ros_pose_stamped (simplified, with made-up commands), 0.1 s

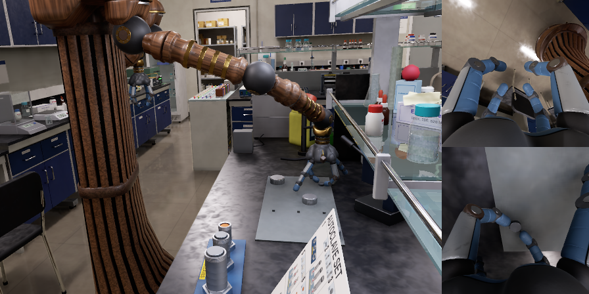R 787 -117 14, 1 0 -100, -48 88 -1, 34, tips 0 -27 163, 146 0 158, 0 27 163, -146 0 158. L -55 638 283, 0 0 -100, 90 -43 0, 60, tips 0 40 179, 39 0 178, 0 -39 178, -39 0 178. Base. Camera 307 -1538 606, 4 96 -27, 100 -6 -4
right_pose: {position: {x: 0.7869, y: -0.1173, z: 0.0135}, orientation: {x: -0.248, y: 0.969, z: -0.004, w: 0.007}}
right_gripper: {position: 0.0337}
right_thumb: {thumb_x: 0.0000, thumb_y: -0.0268, thumb_z: 0.1625}
right_index: {index_x: 0.1455, index_y: 0.0002, index_z: 0.1577}
right_middle: {middle_x: 0.0000, middle_y: 0.0265, middle_z: 0.1628}
right_ring: {ring_x: -0.1457, ring_y: 0.0001, ring_z: 0.1575}
left_pose: {position: {x: -0.0548, y: 0.6375, z: 0.2828}, orientation: {x: -0.847, y: -0.532, z: 0.002, w: 0.001}}
left_gripper: {position: 0.0595}
left_thumb: {thumb_x: 0.0000, thumb_y: 0.0397, thumb_z: 0.1788}
left_index: {index_x: 0.0394, index_y: 0.0000, index_z: 0.1784}
left_middle: {middle_x: 0.0000, middle_y: -0.0394, middle_z: 0.1784}
left_ring: {ring_x: -0.0393, ring_y: 0.0000, ring_z: 0.1785}
base: {forward: 0.0000, left: 0.0000, turn_left: 0.000}

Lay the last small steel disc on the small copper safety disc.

right_pose: {position: {x: 0.7870, y: -0.1174, z: 0.0136}, orientation: {x: -0.248, y: 0.969, z: -0.004, w: 0.007}}
right_gripper: {position: 0.0253}
right_thumb: {thumb_x: 0.0000, thumb_y: -0.0218, thumb_z: 0.1625}
right_index: {index_x: 0.1454, index_y: 0.0002, index_z: 0.1579}
right_middle: {middle_x: 0.0000, middle_y: 0.0215, middle_z: 0.1628}
right_ring: {ring_x: -0.1458, ring_y: 0.0000, ring_z: 0.1575}
left_gripper: {position: 0.0594}
left_thumb: {thumb_x: 0.0000, thumb_y: 0.0395, thumb_z: 0.1784}
left_index: {index_x: 0.0398, index_y: 0.0000, index_z: 0.1786}
left_middle: {middle_x: 0.0000, middle_y: -0.0398, middle_z: 0.1786}
left_ring: {ring_x: -0.0397, ring_y: 0.0000, ring_z: 0.1786}
